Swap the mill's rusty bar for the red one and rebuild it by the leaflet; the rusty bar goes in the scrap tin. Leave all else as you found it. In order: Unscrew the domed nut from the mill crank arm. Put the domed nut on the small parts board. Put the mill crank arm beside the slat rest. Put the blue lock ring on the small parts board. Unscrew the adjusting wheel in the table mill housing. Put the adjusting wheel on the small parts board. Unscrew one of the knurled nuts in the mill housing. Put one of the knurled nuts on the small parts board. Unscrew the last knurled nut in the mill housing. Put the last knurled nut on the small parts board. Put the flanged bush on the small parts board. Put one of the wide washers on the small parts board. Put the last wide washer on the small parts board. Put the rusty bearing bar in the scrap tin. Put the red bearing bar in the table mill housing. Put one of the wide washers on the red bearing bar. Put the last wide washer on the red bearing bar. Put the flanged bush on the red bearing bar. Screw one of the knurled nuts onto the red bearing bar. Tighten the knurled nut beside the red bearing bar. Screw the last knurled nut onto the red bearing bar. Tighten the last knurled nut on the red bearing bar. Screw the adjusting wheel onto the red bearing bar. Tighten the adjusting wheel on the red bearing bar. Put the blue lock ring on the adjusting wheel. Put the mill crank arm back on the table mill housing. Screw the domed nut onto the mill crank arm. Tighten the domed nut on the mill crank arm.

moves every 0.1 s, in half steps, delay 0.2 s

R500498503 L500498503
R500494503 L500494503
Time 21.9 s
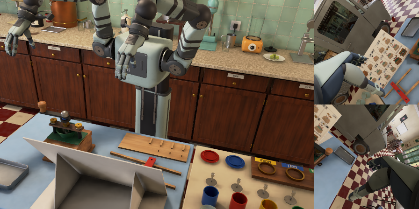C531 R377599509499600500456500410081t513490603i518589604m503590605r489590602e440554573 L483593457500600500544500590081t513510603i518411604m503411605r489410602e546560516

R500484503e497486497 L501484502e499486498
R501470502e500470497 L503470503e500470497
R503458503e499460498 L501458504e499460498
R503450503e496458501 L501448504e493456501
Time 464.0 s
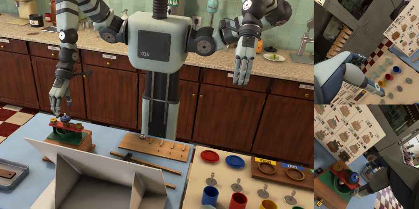C531 R421641470500600500474500404077t514493604i518587605m505578606r492534555e419534532 L567585440500600500525500597081t513510603i518411604m503411605r489410602e616551509

hold
Rm500501500
R510500499500498500500t500508501i501497501m500496500
R530500495500492500500t500511501i501494501m500492500
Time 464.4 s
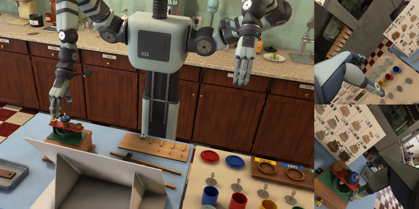C531 R421641470500600500474500404081t513490603i519589604m505589605r492534555e419534532 L567585440500600500525500597081t513510603i518411604m503411605r489410602e616551509

R552506489500484500500t500513501i500491501m500489500
R575514482500470500500t500512500i500490500m500489500
R591524479500456500500t500512500i500489500m500489500
R595536478500442500500t500512500i500489500m500489500
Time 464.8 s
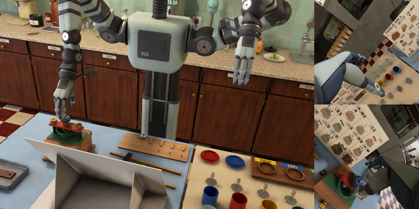C531 R427642468500600500480500402071t513499604i520583606m505582605r492534555e421534529 L567585440500600500525500597081t513510603i518411604m503411605r489410602e616551509

R595548478499430498500t500512500i500489500m500488500
R591556479499422498500t500506500i500489500m500488500
R586562480499420498500t500504500i500490500m500495500
R584568480499420498500t500503500i500495500m500495500
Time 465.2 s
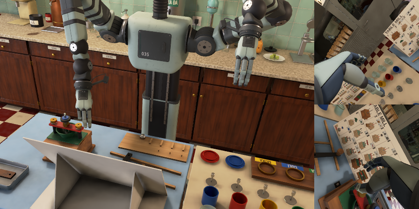C531 R448650463500600500522501402043t513513604i520570606m505569605r492534555e423542518 L568585440500600500525500597081t513510603i518411604m503411605r489410602e616551509

R582574481499422498500t500501500i500499500m500499500
R579576484499430498500t500505499i500498499m500496499r500500499
R569576485499444498500t500501500i500499500m500499500r500500501
R553572488500460500500t500502500i500498500m500498500r500501500
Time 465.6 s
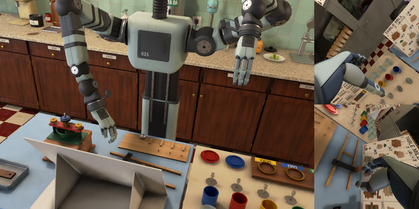C531 R467665458500600500573500432031t513518604i520561606m505561605r492534555e427558504 L567585440500600500525500597081t513510603i518411604m503411605r489410602e616551509

R534562494500474500500t500499500i500500501m500501500r500500501
R514546501499486498500t500499500
R500528503
R497510503i500500499
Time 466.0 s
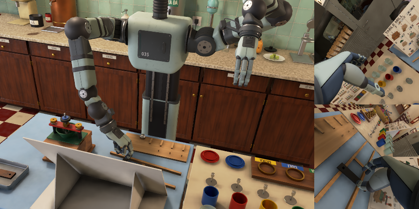C531 R480681454500600501591501459028t513519604i520560606m505560605r492534555e436574495 L568586439500600500525500597081t513510603i518411604m503411605r489410602e616551509

hold
hold
hold
R498512501500498500500
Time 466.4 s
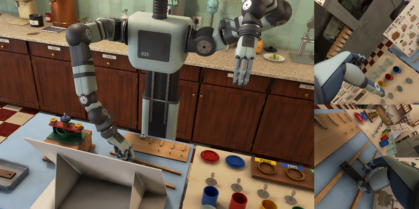C531 R480684454500600500592500461029t513519604i520560605m505561605r492534556e436578494 L567585440500600500525500597081t513510603i518411604m503411605r489410602e616551509

R497524503
R497526503
R497520503
R498510501
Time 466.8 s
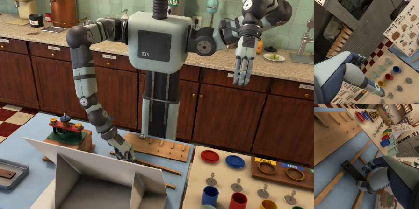C531 R480687454500600500593500462029t513519604i520560605m505561605r492534556e436580493 L568585440500600500525500597081t513510603i518411604m503411605r489410602e616551509

hold
R500498503
hold
Rt500504500i498495500m498494500
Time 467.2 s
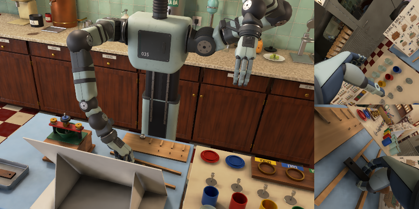C531 R480690454500600500593500462029t513519604i520560605m505561605r492534556e436583493 L567585440500600500525500597081t513510603i518411604m503411605r489410602e616551509

Rt501509500m498494501
Ri498495500
Ri499495500m500493500
Rt500505500i500495500m500493499
Rt500507500i500495500m500492499
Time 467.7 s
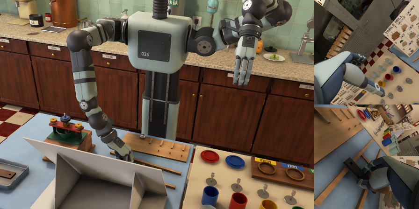C531 R480690454500600500593500462018t514525604i518556605m503556606r492534556e436583493 L567585440500600500525500597081t513510603i518411604m503411605r489410602e616551509

Rt500510499i500495500m500492498
Rt500513498i500495500m501491497
Rt500515496i500495500m501490496
Ri499493499m501489495
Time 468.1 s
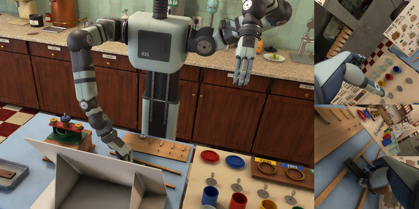C531 R480690454500600500593500462016t513524606i518553606m503553607r492534556e436583493 L568585440500600500525500597081t513510603i518411604m503411605r489410602e616551509

Rt499512496i499492498
hold
hold
R497490503
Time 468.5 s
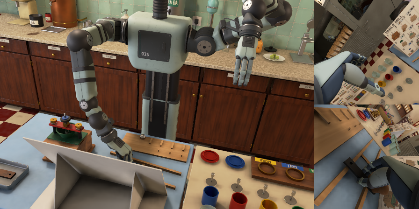C531 R480690454500600500593500462015t513524606i518552607m503552606r492534556e436583493 L567585440500600500525500597081t513510603i518411604m503411605r489410602e616551509

R497478503
R497462503500502500500
R494446502500506500500
R481428506500516500500
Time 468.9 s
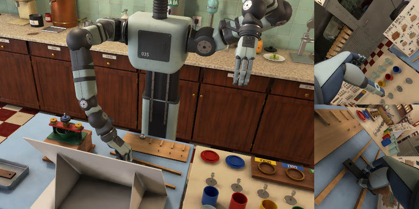C531 R480687455500600500592500462015t513523606i518552606m503551606r492534556e436579494 L567585439500600500525500597081t513510603i518411604m503411605r489410602e616551509

R467416511500526500500
R457410514500536500500
R448410516500546500500
R441412517500552500500e461420561
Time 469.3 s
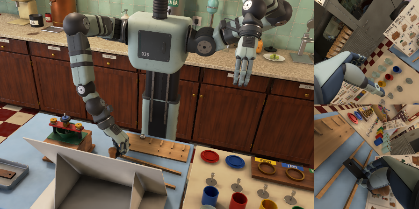C531 R476674455500600500587500452015t513523606i518551606m504551606r492534556e433567498 L568585439500600500525500597081t513510603i518411604m503411605r489410602e616551509

R434418518500556500500
R425426521500560500500
R419434523500562500500
R412446524500562500500
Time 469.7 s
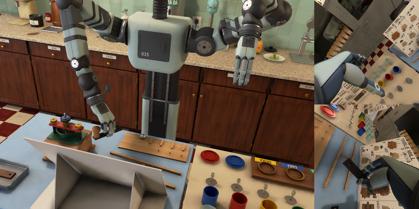C531 R463655459500600500563500422015t513523606i518551606m504551606r492534556e425549511 L567585440500600500525500597081t513510603i518411604m503411605r489410602e616551509

R408456525501562502500
R403466526501558502500
R401474526500554500500
R399484527500548500500
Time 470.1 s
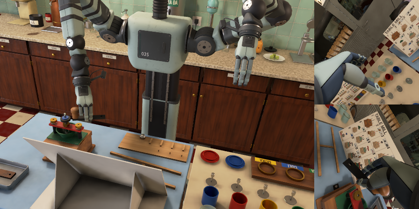C531 R442642465500600500515500401015t513523606i518551606m504551606r492534556e421535528 L567585440500600500525500597081t513510603i518411604m503411605r489410602e616551509

R401492526501542502500
R412500524501530502500
R428506521500518500500
R454512514500510500500
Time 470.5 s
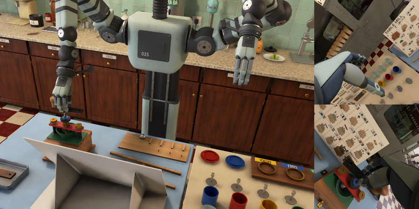C531 R422639470500600500483500401015t513523606i518551606m504551606r492534556e418534535 L567585440500600500525500597081t513510603i518411604m503411605r489410602e616551509

R478516508
R493512504500502503500
hold
hold
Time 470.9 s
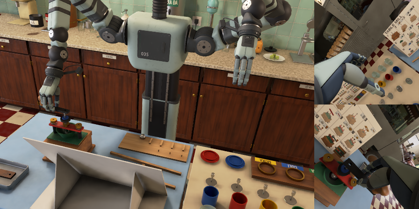C531 R411642473501600500474500403015t513523606i518551606m504551606r492534556e413536537 L567585440500600500525500597081t513510603i518411604m503411605r489410602e616551509

hold
R497496503499496496500
R497496503498494494500
R497498503499496496500
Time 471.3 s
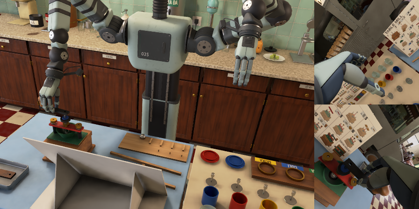C531 R411642472500600500474500404015t513523606i518551606m504551606r492534556e413536537 L567585440500600500525500597081t513510603i518411604m503411605r489410602e616551509

hold
hold
hold
R500500503
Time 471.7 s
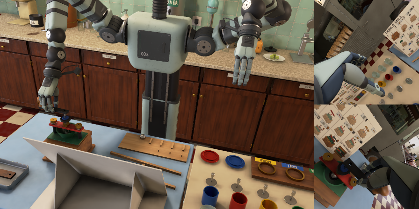C531 R411642472503600499477500403015t513523606i518551606m504551606r492534556e411537539 L567585440500600500525500597081t513510603i518411604m503411605r489410602e616551509

R498504501
R497504503
R500504503
R501502502
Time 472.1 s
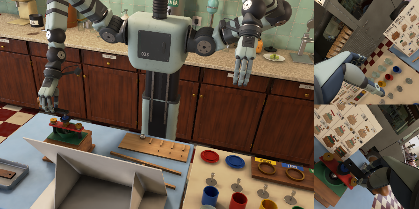C531 R411642472503600499477500403015t513523606i518551606m504551606r492534556e410537539 L567585440500600500525500597081t513510603i518411604m503411605r489410602e616551509

R502500499
R500500500
R500500503
hold
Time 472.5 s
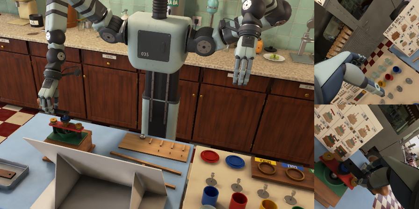C531 R411643472503600500477500403015t513523606i518551606m504551606r492534556e410538538 L567585440500600500525500597081t513510603i518411604m503411605r489410602e616551509

hold
R498504504
R500508506
R498508504
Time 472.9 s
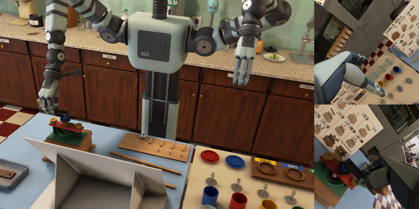C531 R411644472503600499477500403015t513523606i518551606m504551606r492534556e410538538 L567585440500600500525500597081t513510603i518411604m503411605r489410602e616551509

R500508503
hold
R498502501
R500500500
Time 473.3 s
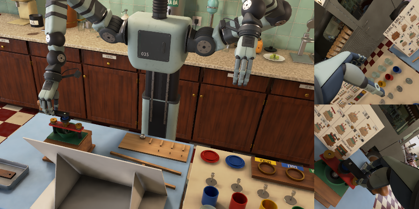C531 R410646472503600499477500403015t513523606i518551606m504551606r492534556e409539537 L567585440500600500525500597081t513510603i518411604m503411605r489410602e616551509

R501500502
R501500504
hold
R500500503
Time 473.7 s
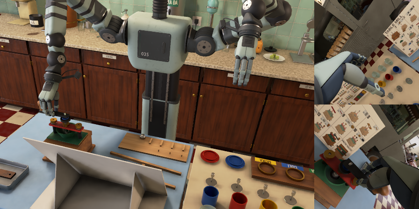C531 R411646472503600499477500403015t513523606i518551606m504551606r492534556e409540536 L567585440500600500525500597081t513510603i518411604m503411605r489410602e616551509

R500502503
R500502503
hold
hold
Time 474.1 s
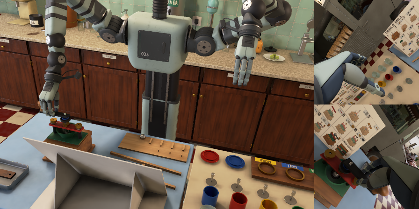C531 R411647472503600499477500403015t513523606i518551606m504551606r492534556e409540536 L567585440500600500525500597081t513510603i518411604m503411605r489410602e616551509

R501500502500500503500
R501500502501500504500
R501500502501500504500
R500500503500500500500
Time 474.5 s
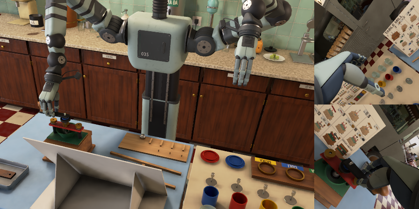C531 R411647472502600499477500403015t513523606i518551606m504551606r492534556e409540536 L567585440500600500525500597081t513510603i518411604m503411605r489410602e616551509

R495506504495500483500
R493510504492500467500
R494508505493500474500
hold
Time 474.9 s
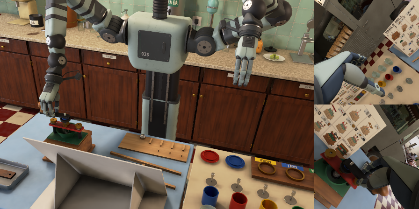C531 R411648472505600499476500403015t513523606i518551606m504551606r492534556e407542537 L568586439500600500525500597081t513510603i518411604m503411605r489410602e616551509

hold
hold
Rt498504499i500496499m500500499
Rt500501500i500499500m500499500
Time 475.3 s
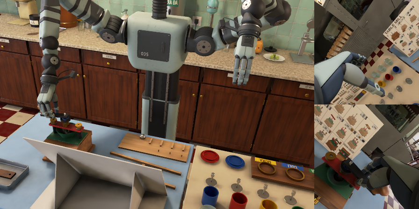C531 R410649473517598496477500403015t513523606i518551606m504551606r492534556e402545541 L567585440500600500525500597081t513510603i518411604m503411605r489410602e616551509

R500500503t501500500i500501500m500501500
hold
Rt500499500i500501500
Ri500501500m500501500
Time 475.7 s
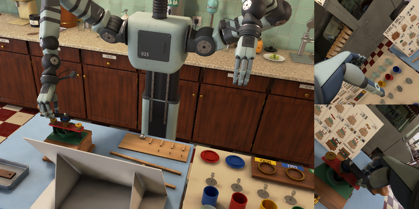C531 R410649472517599496477500403018t513522606i518552607m504552606r492534556e402545541 L567585440500600500525500597081t513510603i518411604m503411605r489410602e616551509

Rt500497500i499503500m500503500
Rt500495499i500507499m500507499
Rt500494499i501509499m501509499
Rt499494499i502509499m501509500
Rt499497499m501506500
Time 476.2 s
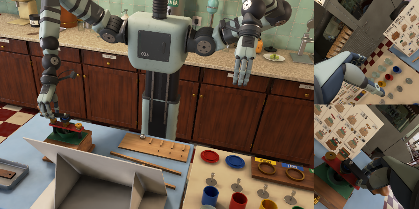C531 R410649472517599496477500403023t513519606i517555606m503555606r492534556e402545540 L567585440500600500525500597081t513510603i518411604m503411605r489410602e616551509

Rm501503500
Rt500501500i501500500
Ri501500500
hold
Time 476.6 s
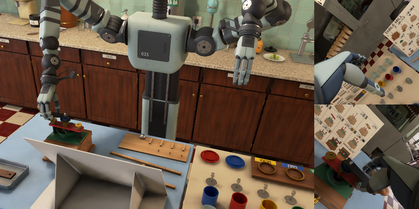C531 R410649472517599496477500403037t513515604i519564605m505564605r492534556e402545540 L567585440500600500525500597081t513510603i518411604m503411605r489410602e616551509

R501490502502500506500
R501480502503500513500
R503468500504500520500e536466490
R510462502505496524500
R544466514503486519500
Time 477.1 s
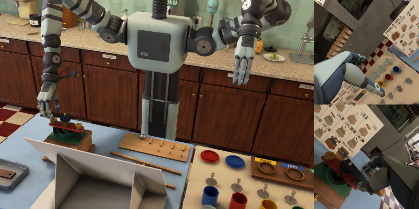C531 R410646473510599498477500403036t513515605i520564605m505564605r492534556e405543540 L567585440500600500525500597081t513510603i518411604m503411605r489410602e616551509

R579476526501472507500
R596492533500456500500
R600506535499442498500
R601516534499430498500
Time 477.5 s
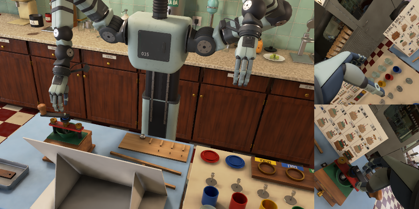C531 R425641477499600500497500400036t513515605i520564605m505564605r492534556e413534540 L568585440500600500525500597081t513510603i518411604m503411605r489410602e616551509

R598524533502424499500
R597532532500420497500
R596536530499418498500
R593542530499420498500
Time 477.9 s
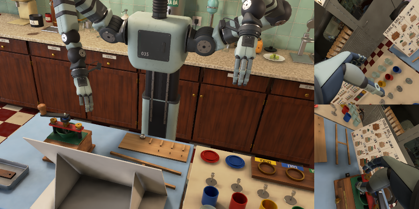C531 R447646483500600500551501414036t513515605i520564605m505564605r492534556e410539535 L567585440500600500525500597081t513510603i518411604m503411605r489410602e616551509

R591546531499424498500
R589552531500432500500
R587554530500444500500
R585558530499462498500
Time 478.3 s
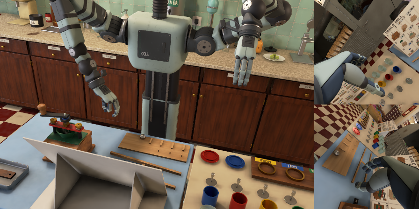C531 R465655489500600500587500450036t513515605i520564605m505564605r492534556e412546523 L567585440500600500525500597081t513510603i518411604m503411605r489410602e616551509

R585558530499476498500
R582560529
R578560528500498500500
R562558523
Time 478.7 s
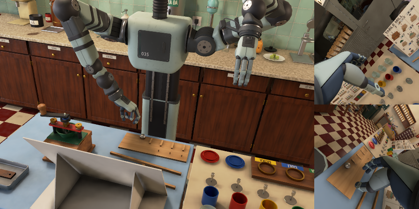C531 R484668494500600500597500474036t513515605i520564605m505564605r492534556e424557506 L567585439500600500525500597081t513510603i518411604m503411605r489410602e616551509

R544556517
R522546510
R505532506
R497516503
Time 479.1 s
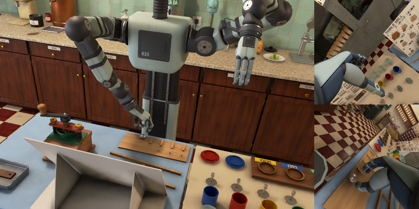C531 R497681498500600500597500474036t513515605i520564605m505564605r492534556e435572495 L568585440500600500525500597081t513510603i518411604m503411605r489410602e616551509

hold
hold
hold
R498508504
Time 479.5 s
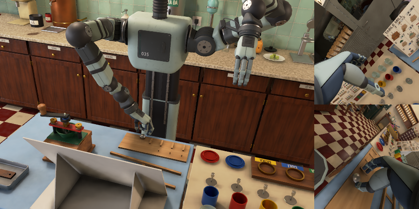C531 R497684498500600500597500474036t513515605i520564605m505564605r492534556e436577494 L567585440500600500525500597081t513510603i518411604m503411605r489410602e616551509

R497518505
R497522505
R497520503
R498518501
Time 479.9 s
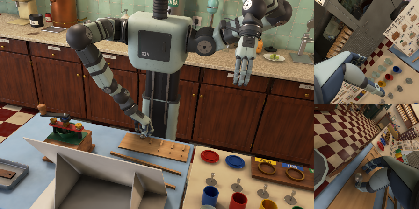C531 R497687499500600500597500474036t513515605i520564605m505564605r492534556e436579494 L568585440500600500525500597081t513510603i518411604m503411605r489410602e616551509

R500514503
R498508504
hold
R498500501
